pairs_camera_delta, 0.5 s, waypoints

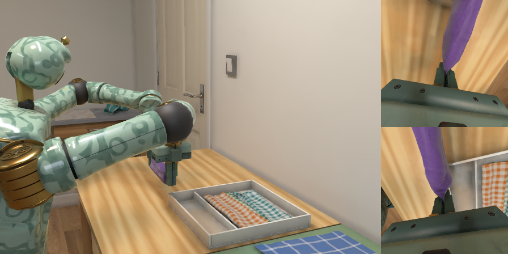R -58 164 1224, -2 96 26, 92 -9 39, 3. L -132 125 1407, 1 99 17, -92 8 -39, 4. Base. Camera 521, -1 -98 -21

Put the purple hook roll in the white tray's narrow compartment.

R: position x=+128 y=+40 z=-154 rotation rx=-0.3 ry=+0.0 rz=+0.1 grip=+1 | L: position x=+125 y=+41 z=-156 rotation rx=-0.1 ry=+0.1 rz=-0.2 | base forward=+0 left=+0 turn_left=+0.0
